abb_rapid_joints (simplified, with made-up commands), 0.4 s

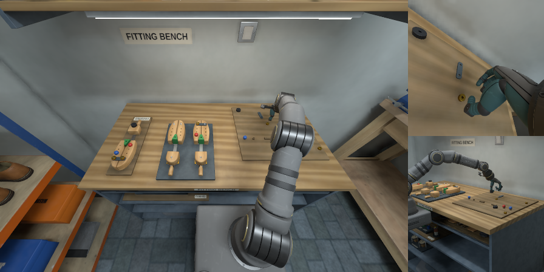R joints 20 47 -4 64 3 33 1, 638 -228 67, 0 0 -100, 91 -42 0, 17, tips 14 19 91, 14 60 91, 5 36 62. Torso joints 473. Base. Head 0 49. Camera 17 158 622, 65 0 -76, 0 -100 0
MoveAbsJ [19.9,46.6,-4.2,63.5,2.5,33.3,1.2], v10, fine, tool0;
g_MoveTo 16.9;
Set_thumb [13.6,18.8,90.5];
Set_index [13.9,60.1,91.4];
Set_middle [5.1,36.4,62.2];
Set_torso [473.4];
Set_base [0.0,0.0,0.0];
Set_head [0.1,49.4];

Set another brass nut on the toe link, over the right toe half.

MoveAbsJ [20.5,51.3,-4.0,65.1,2.8,26.8,1.0], v150, fine, tool0;
g_MoveTo 17.3;
Set_thumb [14.1,18.7,90.5];
Set_index [13.6,60.0,91.3];
Set_middle [5.1,36.5,61.9];
Set_base [0.0,-0.1,0.0];
